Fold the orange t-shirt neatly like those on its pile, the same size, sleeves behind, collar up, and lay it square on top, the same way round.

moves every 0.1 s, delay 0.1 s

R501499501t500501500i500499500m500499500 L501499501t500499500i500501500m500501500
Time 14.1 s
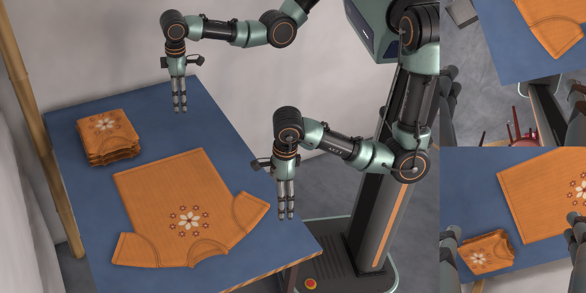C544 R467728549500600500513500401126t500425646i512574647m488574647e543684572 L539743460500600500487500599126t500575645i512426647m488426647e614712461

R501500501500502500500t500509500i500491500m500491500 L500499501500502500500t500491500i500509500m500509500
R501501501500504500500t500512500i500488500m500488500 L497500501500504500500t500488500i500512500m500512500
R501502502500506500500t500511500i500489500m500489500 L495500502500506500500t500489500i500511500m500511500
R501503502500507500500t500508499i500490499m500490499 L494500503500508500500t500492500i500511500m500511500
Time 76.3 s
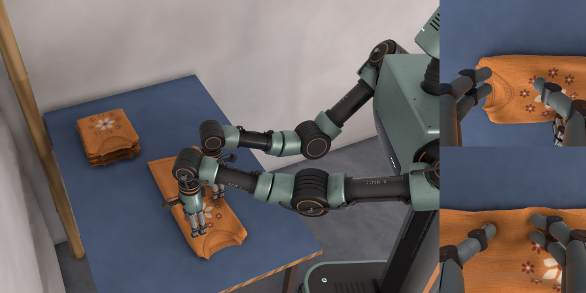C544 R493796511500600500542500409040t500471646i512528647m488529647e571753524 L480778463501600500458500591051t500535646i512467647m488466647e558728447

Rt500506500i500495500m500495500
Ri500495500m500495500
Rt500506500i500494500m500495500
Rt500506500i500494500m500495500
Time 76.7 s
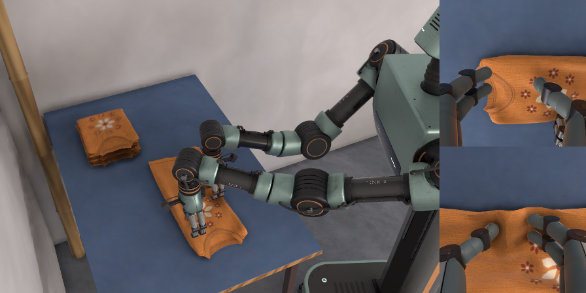C544 R493796512500600500542500409034t500474646i512525647m488525647e571753524 L480778463501600500458500591051t500535646i512467647m488466647e558728447

Rt500507500i500494500m500494500
Rt500502499i500494499
Ri500494500m500494500
R502503500i500494500m500494500
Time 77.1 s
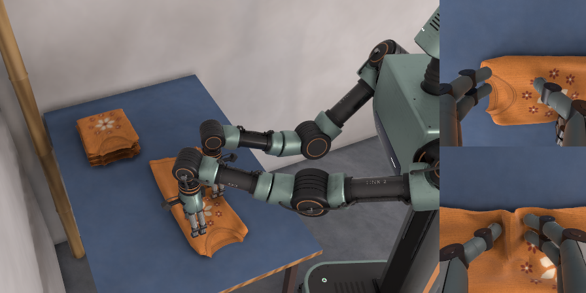C544 R493796512500600500542500409027t500476646i512520647m488521647e571753524 L480778463501600500458500591051t500535646i512467647m488466647e558728447

Ri500494500m500494500
R501503501t500501500i500493500m500494500
Ri500493499m500493499
Ri500493499m500493499
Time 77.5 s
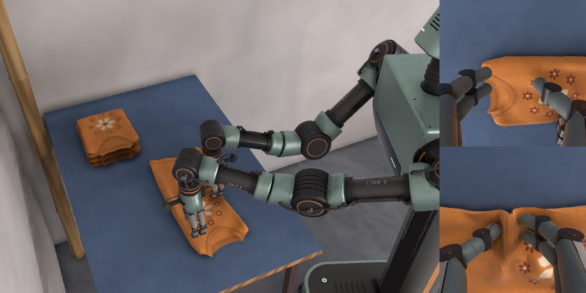C544 R494796511500600500542500409023t500476646i512515647m488517647e571753524 L480778463501600500458500591051t500535646i512467647m488466647e558728447

Ri500493499m500493499
Ri500494500
R501503501i500494500m500495500
Ri500494500m500495500
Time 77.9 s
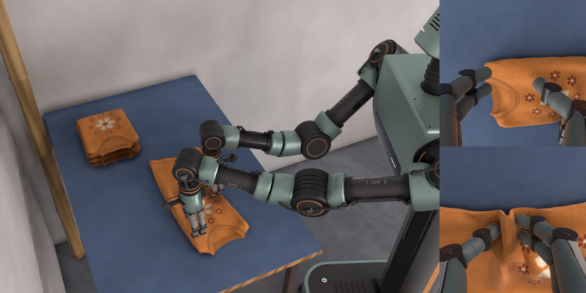C544 R493796511500600500542500409017t500476646i512510647m488511647e571753524 L480778463501600500458500591051t500535646i512467647m488466647e558728447

Ri500493499m500495500
R501504501i500493500m500494500
Ri500493500m500494500
R501503501m500494500
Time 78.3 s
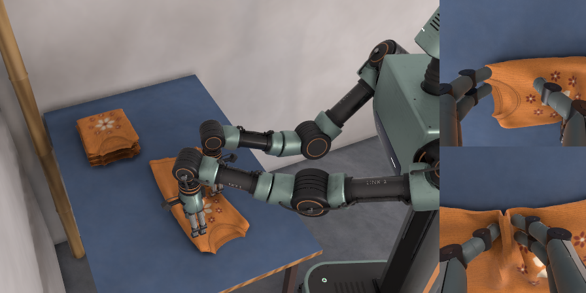C544 R494796511500600500542500409013t500476646i512505648m488507647e571753524 L480778463501600500458500591051t500535646i512467647m488466647e558728447

Ri500499499m500493499
Rt500510497i500492496m500493497
R501503502t500522492i500483491m500485492
Rt500531486i500477487m500479487
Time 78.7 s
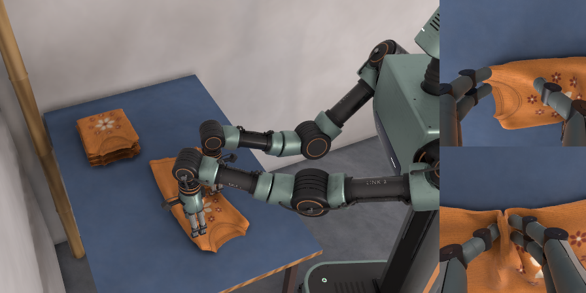C544 R493796511500600500542500409005t500479645i512500646m488502646e571753524 L480778463501600500458500591051t500535646i512467647m488466647e558728447

Rt500529485i500478486m500479487
R502503500i500478487m500480488
hold
hold
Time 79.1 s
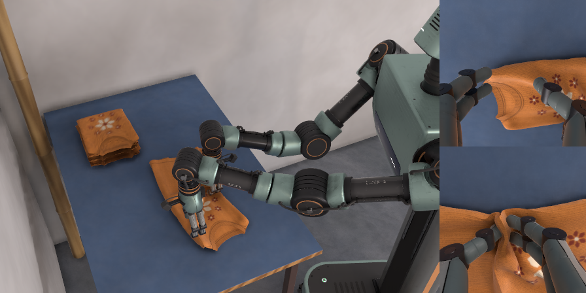C544 R493796512499600500542500409003t500481645i512500646m488501645e571753524 L480778463501600500458500591051t500535646i512467647m488466647e558728447

hold
R502503500
hold
hold
hold
R502504500
hold
R502503500
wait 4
R502504500
hold
R502503500
hold
hold
R502502500497500498500
R502501501494500497500
R502500501492500496500
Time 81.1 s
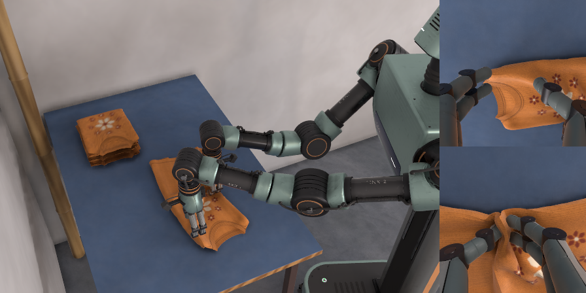C544 R493796512501600497542497409003t500481644i512500646m488501645e570753525 L480778463501600500458500591051t500535646i512467647m488466647e558728447

R502499501491499495500
R502498501489499494500
R501497501488500494500
R501497501487500494500
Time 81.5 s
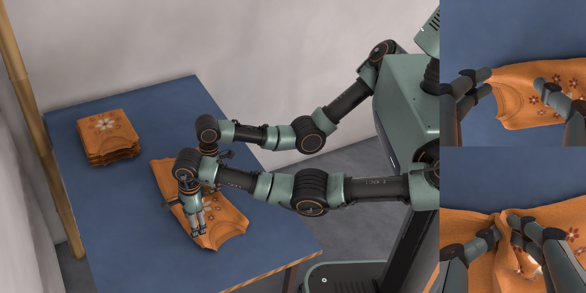C544 R493795512509598483542481411003t500481644i512500646m488501645e567751531 L480778463501600500458500591051t500535646i512467647m488466647e558728447

R501497501487500494500
R501497502487500494500
R501496502487500494500
R500496502487500494500
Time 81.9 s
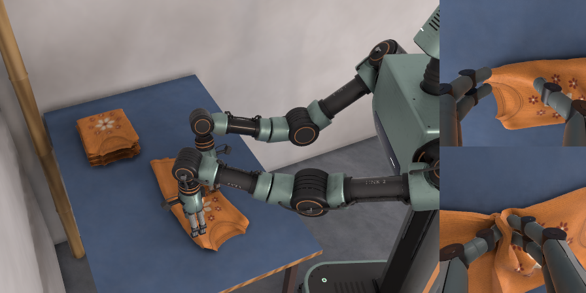C544 R493794512516593468540464416002t500481644i512500646m488501645e563749539 L480778463501600500458500591051t500535646i512467647m488466647e558728448

R500497502487500495500
R500497502487501495500
R501497502488501495500t500527487
R500497502489500495500
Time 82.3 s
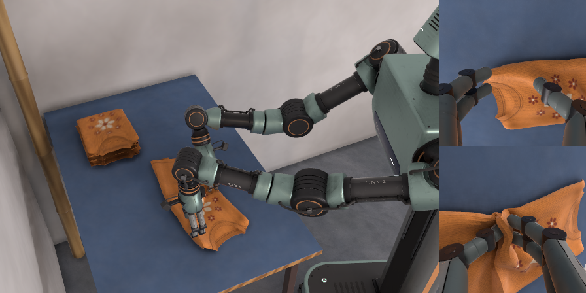C544 R493793513523584451536446424002t500482644i512501647m488501646e559745545 L480778463501600500458500591051t500535646i512467647m488466647e558728447

R501499501491500496500
R501498500492500497500
R501498501493500497500
R501498501
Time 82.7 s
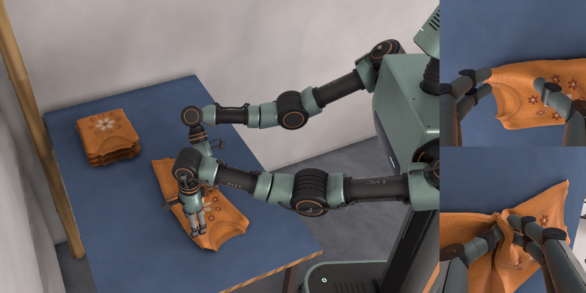C544 R493793513528576441533435431002t500482644i512501647m488501646e556740548 L480778463501600500458500591051t500535646i512467647m488466647e558728448

hold
hold
hold
R502499499
hold
